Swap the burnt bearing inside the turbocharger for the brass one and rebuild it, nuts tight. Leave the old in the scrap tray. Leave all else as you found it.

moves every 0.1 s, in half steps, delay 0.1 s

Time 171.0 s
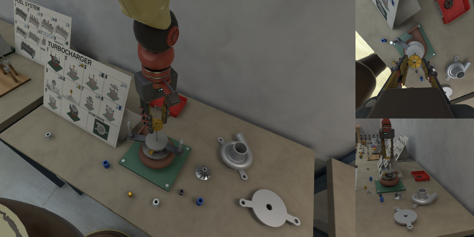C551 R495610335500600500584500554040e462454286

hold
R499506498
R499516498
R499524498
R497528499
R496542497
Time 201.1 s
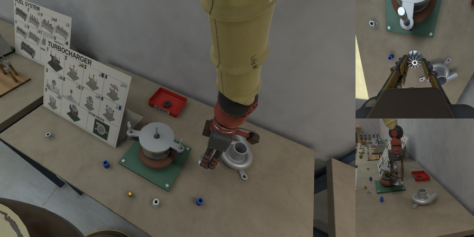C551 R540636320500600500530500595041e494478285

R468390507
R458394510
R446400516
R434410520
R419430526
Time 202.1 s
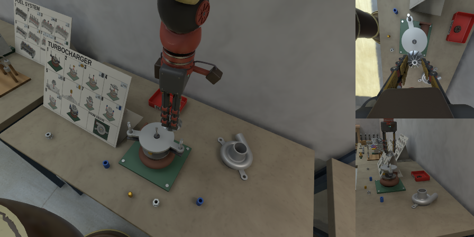C551 R507598331501600499530500595040e463449279

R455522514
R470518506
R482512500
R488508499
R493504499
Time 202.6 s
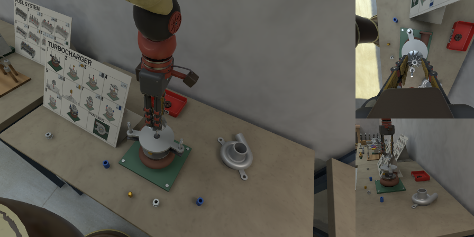C551 R496605335500600500530500595040e460450284

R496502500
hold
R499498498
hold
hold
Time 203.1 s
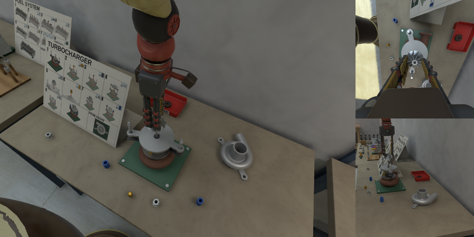C551 R495606335500600500530500595040e460451284

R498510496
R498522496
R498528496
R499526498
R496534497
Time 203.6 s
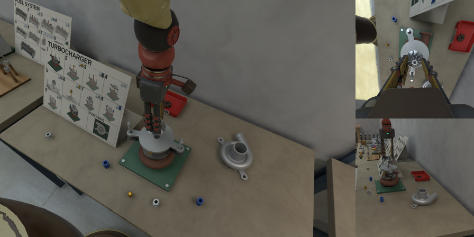C551 R495610335500600500530500595040e462454286

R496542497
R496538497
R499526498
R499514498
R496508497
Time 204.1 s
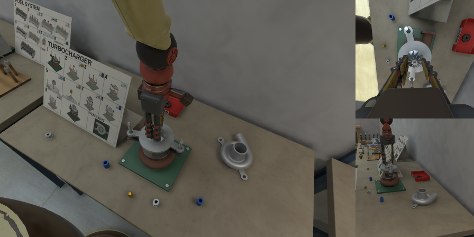C551 R495620335500600500530500595040e465460291

R496502497
hold
hold
R496498497500500500520
hold
hold
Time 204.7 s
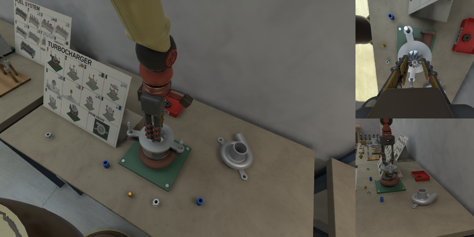C551 R495621335500600500530500595040e465461292

hold
R499496498
hold
hold
hold
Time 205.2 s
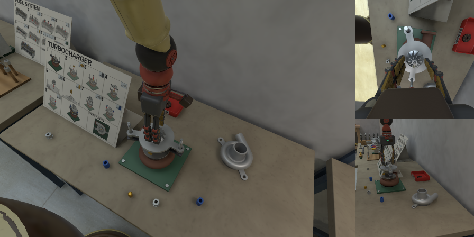C551 R495621335500600500530500595060e465461292

R496482497
R496466497
R496448496
R494440488500500500468
R480450465
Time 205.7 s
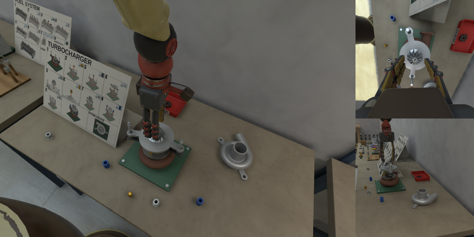C551 R495614334500600500530500595060e463457289

R467468440
R456496417
R452518410
R450542411e504504494
R455556420
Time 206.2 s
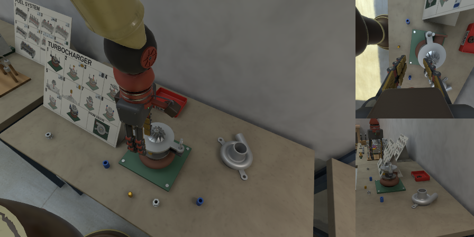C551 R485612316500600501530499595048e457449278

R462570430
R467582438
R472590449
R479594459
R486586471
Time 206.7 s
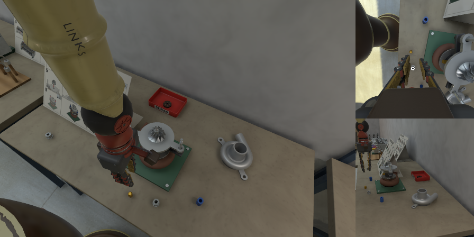C551 R477634300500600500530500595028e464459283

R489574483
R494554492
R497536495
R498520496
R496512497
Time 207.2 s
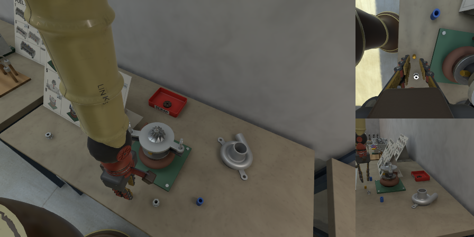C551 R475650297500600500530500595028e471476291

R497506499
R500504500
R499502498
hold
hold
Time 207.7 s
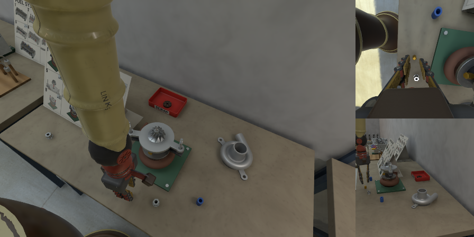C551 R475652297500600500530500595028e472479293

hold
R499508498
R499518498
R498528496
R499530498
R498526496
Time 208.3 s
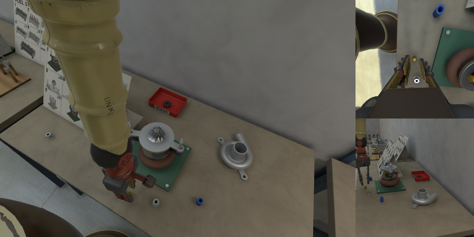C551 R475656297500600500530500595028e474483294

R497518499
R497510499
R497506499500500500472
R499504498
R499502498
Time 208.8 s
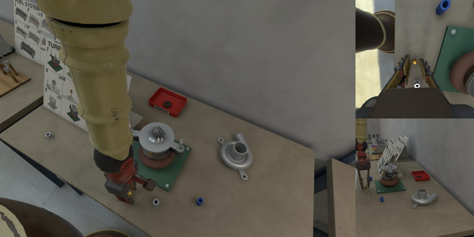C551 R475661296500600500530500595028e475488296

hold
hold
hold
hold
hold
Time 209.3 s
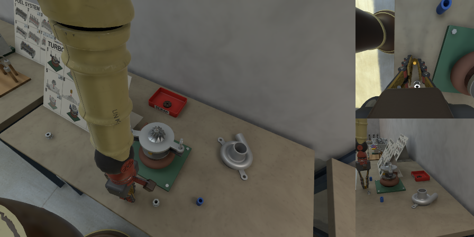C551 R475662296500600500530500595014e476489296

hold
hold
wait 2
R500498500
hold
hold
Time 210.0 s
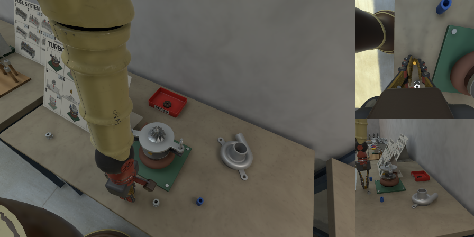C551 R475662297500600500530500595013e476489296

hold
R496482497
R497462499
R500432500502498499500
R502408504500494500500
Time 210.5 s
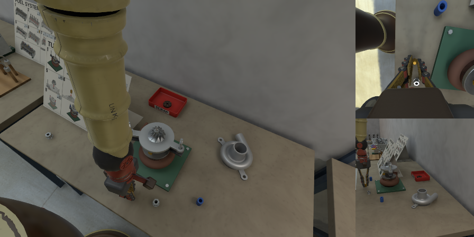C551 R475657297500600500530500595013e474485295

R507394514500488500500
R513392529498480501500
R520398544498470501500
R527404553498464501500
R534410563498462501500
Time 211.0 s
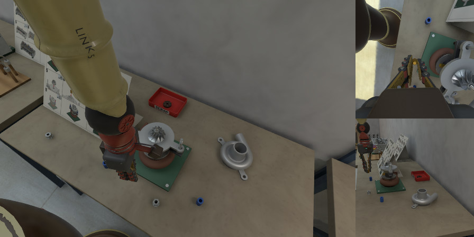C551 R479630304501600500512499599013e465461286

R537416569498462501500
R539424577500464500500
R541432580500464500500
R538448575500462500500
R533462564501462502500
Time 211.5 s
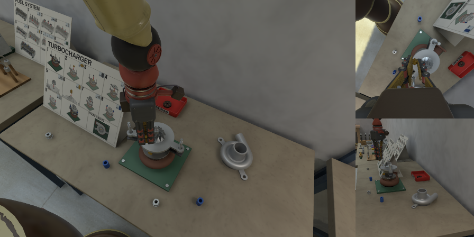C551 R488612322500600500482500598013e460450282

R524478546501464502500
R516488532502464499500
R508496516502466499500
R503498510502468499500
R500502504502478499500
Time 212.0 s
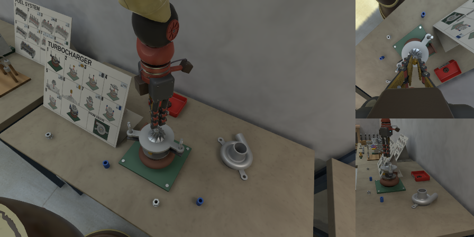C551 R495607334499600500447500585013e461451286

R501502502502486499500
R500500500
hold
hold
hold
R498506496
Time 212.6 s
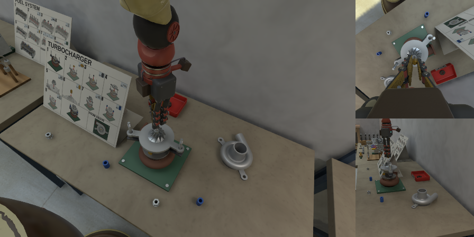C551 R495608335500600500440499580013e462452286

R498516496
R498522496
R497520499
R496518497
R496512497
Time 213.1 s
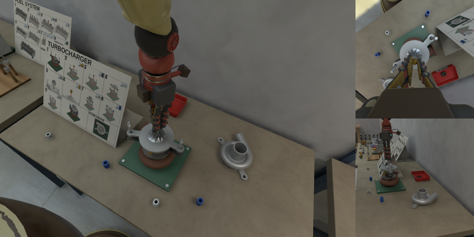C551 R495613335500600500440500580013e463455289

R499506498
R499504498
hold
hold
R499500498500544500500
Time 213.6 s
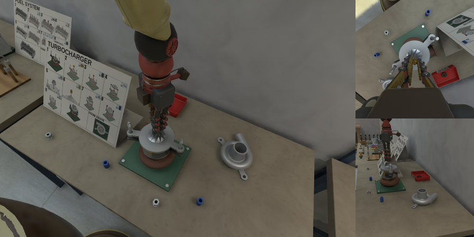C551 R495615335500600500440499580013e464456290

R499500498500588500500
R499500498500608500500
R498500496500610500500
R498500496500610500500
R498500496500610500500
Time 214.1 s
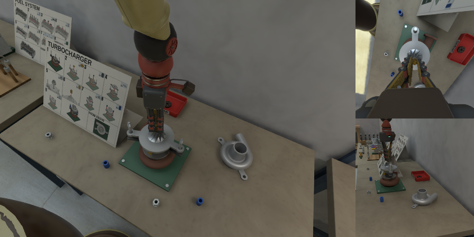C551 R495615335500600500516500599013e464456290

R498500496501610502500
R498500496501610502500
R498500496500610500500
R499500498500608500500
R499500498500610500500
